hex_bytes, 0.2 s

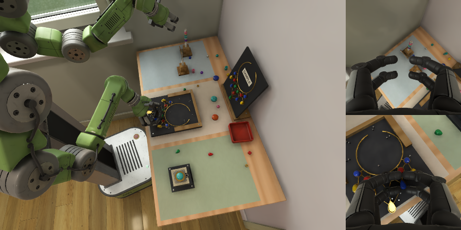R -136 777 370, 51 84 -20, -36 0 -93, 0, tips 18 -9 130, 18 6 130, -18 12 131, -18 -12 131. L -69 554 736, 30 82 49, 85 0 -53, 22, tips 18 19 130, 18 -19 131, -18 -19 131, -18 19 131. Base. Camera 804, -8 89 45, 100 8 0

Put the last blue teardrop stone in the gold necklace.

7FD801803800800800E268007CA7FF80085680B80083580A8007CD80A800800800800800800D38800800800800800800800800800800800800800800800
